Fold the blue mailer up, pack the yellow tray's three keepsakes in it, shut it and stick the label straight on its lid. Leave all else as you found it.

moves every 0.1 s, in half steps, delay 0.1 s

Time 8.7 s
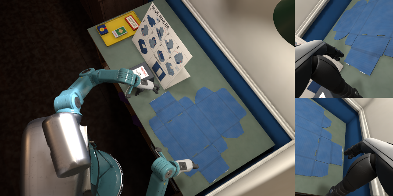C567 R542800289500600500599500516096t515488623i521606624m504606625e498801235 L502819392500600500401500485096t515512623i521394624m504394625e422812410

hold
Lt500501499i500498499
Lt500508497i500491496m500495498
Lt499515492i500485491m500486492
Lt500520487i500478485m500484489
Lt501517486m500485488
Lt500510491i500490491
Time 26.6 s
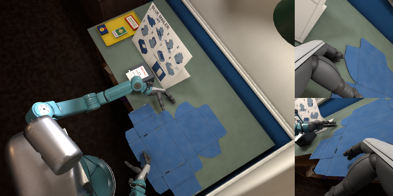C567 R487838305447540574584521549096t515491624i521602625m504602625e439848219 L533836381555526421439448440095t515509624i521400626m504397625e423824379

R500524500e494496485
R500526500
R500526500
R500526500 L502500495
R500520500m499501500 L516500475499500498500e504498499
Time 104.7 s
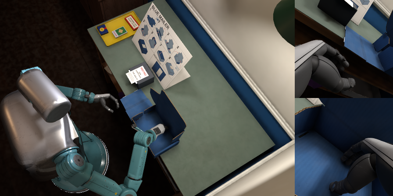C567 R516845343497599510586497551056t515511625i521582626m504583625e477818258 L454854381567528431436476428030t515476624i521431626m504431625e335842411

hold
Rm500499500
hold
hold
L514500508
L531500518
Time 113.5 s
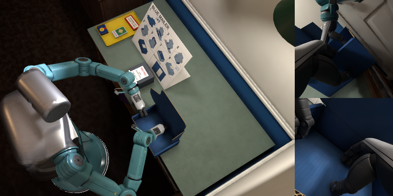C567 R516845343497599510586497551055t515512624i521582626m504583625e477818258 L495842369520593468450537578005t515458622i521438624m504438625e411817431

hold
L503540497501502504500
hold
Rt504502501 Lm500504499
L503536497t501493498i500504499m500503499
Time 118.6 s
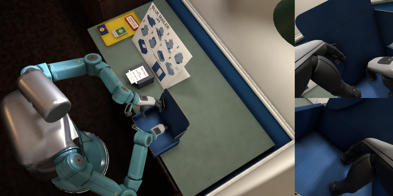C567 R516845343497599510586497551055t515512625i521582626m504582625e477818258 L510811360524593473407513465074t515498625i522410626m504410626e431791420

hold
L499502498m501496500
L472498489m501496499
L446492478
Rm500502500 L435488476m500497499
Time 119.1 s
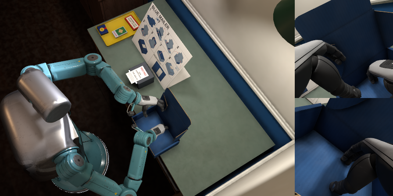C567 R516845343497599510586497551056t515511624i521582626m504582625e477818258 L510811360524593473408514465075t515498625i522409626m504408626e431790420

L432486479
L430482486m500499500e495494515
L437480492e497488514
L463488497m500501501
Lm500502501
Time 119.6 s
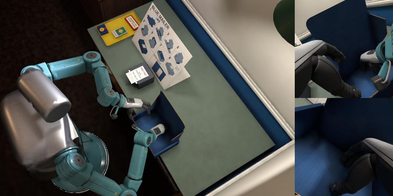C567 R516845343497599510586498551056t515511624i521582626m504583625e477818258 L491806355525593473408514464076t515498625i522409626m504406625e430790423

hold
hold
hold
Rm500501501
hold
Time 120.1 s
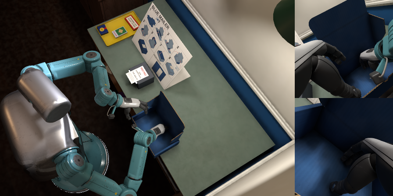C567 R516845343497599510586498551056t515511624i521582626m504583625e477818258 L490805355524593473408514465075t515498625i522409626m504408626e430790424

hold
R489500504513500495500 L483504528513492506500e499474513
R480478514526502490500t501502501 L461504555524484512500e496436529
R477474530533504485500 L451500568528480513500e492410535
R477482541531504486500t499499500m500499500 L449500569528480513500e486404531
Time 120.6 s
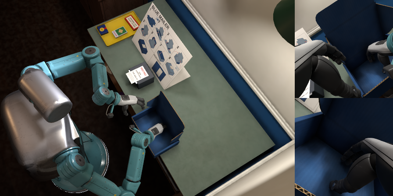C567 R514842346501598522586488549054t516513625i521582626m504583626e475819255 L484806363521597485410513459075t515498625i522409626m504408626e429784427

R477492547532504488500 L451504574527480513500e478408532
R478498549532504488500 L452508582522482513500e467412536
R479500551530502489500t499499500 L454508593513486512500e452438553
R479500553528502489500 L458508597505490509500e438474568
R485500555524502491500 L461510600502492506500
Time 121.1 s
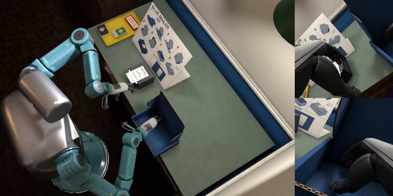C567 R508840360513587548585466540055t515512625i521582626m504583626e467829258 L471807386512599506416513448075t515498625i522409626m504408626e421761438

R491500559516502492500 L464512602500494504500
R495500570509502495500 L466512601497494503500
R497500581504502499500 L464512602499494503500e405512564
R499500582 L464512602499494503500
R498500580500502500500 L463510600499494503500
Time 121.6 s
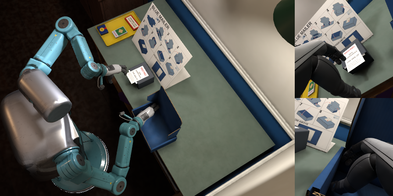C567 R506839379517580557584458535055t515512625i521582626m504582626e462838274 L461810414508599506418510443075t515498625i522409626m504408626e399764457

R498502580 L463510600499494503500
R497500582500502500500e503498580 L464512602499494503500
R497500582e510488576 L464512602497494503500
R499500575500502500500e518478564 L464512602497494503500
R498500546e516482537 L464510602499494503500
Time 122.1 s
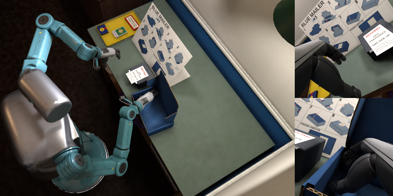C567 R506839401518581556584458533056t515512625i521582626m504582626e463838296 L451813441506600504421507439075t515498625i522409626m504408626e371769466

R501500508 L464510602499494503500
R501496459498500501500 L465510599499494503500
R503486419494500500500 L465510599499494503500
R508458415485502499500 L463510600499494503500
R512432431475502501500 L464510602499494503500
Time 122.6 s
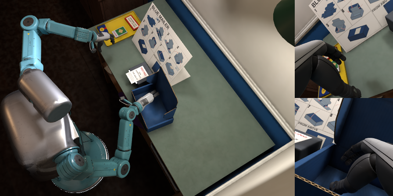C567 R506837393519583553585459534056t515512625i521582626m504582626e466836294 L441816468503600502425504434075t515498625i522409626m504408626e350772466

R512420437468502501500e560448501 L465510603499494503500
R511424434467502502500e560444501 L464510602499494503500
R511442421470502499500e544456481 L463510600499494503500
R506464408474502495500e528470455 L465510593499496503500
R503478400477500491500 L479506557
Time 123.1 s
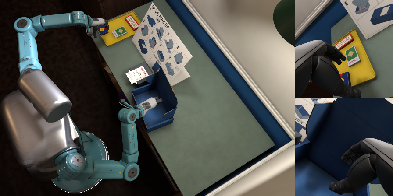C567 R509820373520593530585468542056t515512625i521582626m504583626e478825290 L431818495500600500428500431075t515498625i522409626m504408626e341774464

R504486398479498491500
R510492398485498493500
R519494399488496496500
R529500401491492499500 L500500500500498500500
R536504405496490501500
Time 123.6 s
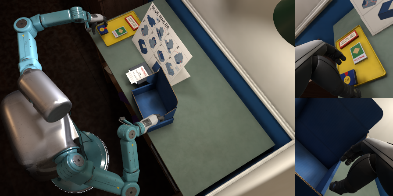C567 R512817346526595517582469549056t515512625i521582626m504582626e480820268 L429819500500600500428500430075t515498625i522409626m504408626e341774463

R541506405499490503500e460466389
R543506404499490503500e454458396
R543506404496490501500
R539504410498492501500
R524502444500494500500
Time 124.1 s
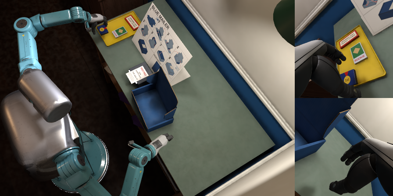C567 R524818318522596517577472558056t515512625i521582626m504582626e466806234 L429819500500600500429500430075t515498625i522409626m504408626e341774464

hold
R502500499
hold
hold
hold
R498500501
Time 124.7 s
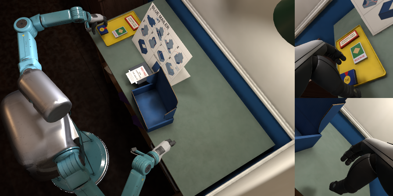C567 R525818315522596517576472558056t515512625i521582626m504582626e465804232 L429819500500600500429500430075t515498625i522409626m504408626e341774464

R496498501 L498498501
hold
hold
hold
B503502500
B511509500
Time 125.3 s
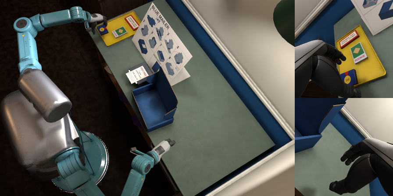C567 R525818316522596517576472558056t515512625i521582626m504582626e465804232 L429818500500600500429500430075t515498625i522409626m504408626e341774463

B523519500
L501506504 B533527500
B539532500
B539532500
B535528500
